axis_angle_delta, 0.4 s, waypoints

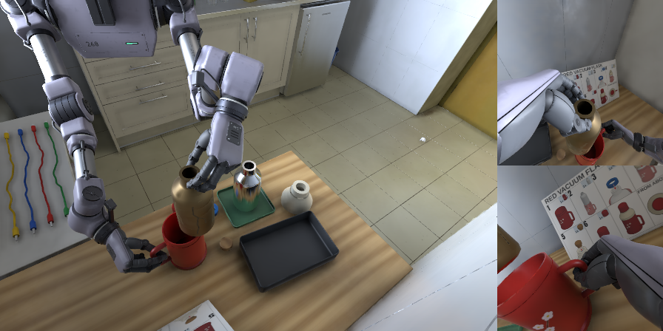R 712 115 87, 3 91 -42, 100 -4 -1, 0, tips 15 45 122, 21 52 125, 5 47 124, -12 43 56, -28 40 51. L 679 224 363, 8 -61 -79, -99 -12 0, 35, tips 15 -20 124, 23 -70 125, 5 -69 125, -12 -42 56, -28 -39 51. Base. Camera 1031 241 776, -65 18 -74, 19 98 7

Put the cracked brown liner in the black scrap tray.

right position: 0.0 0.0 0.0; thumb: 0.3 2.1 -1.0; index: -0.1 -1.3 -0.6; middle: 0.0 -1.0 -0.6; ring: 0.0 0.0 0.0; little: 0.0 0.0 0.0
left position: 2.1 14.0 -2.2; rotation: -0.13 -0.04 0.99 7.0; gripper: 2.0; thumb: 0.2 -1.4 -0.2; index: -0.1 0.7 -0.2; middle: 0.0 0.6 -0.2; ring: 0.0 0.0 0.0; little: 0.0 0.0 0.0
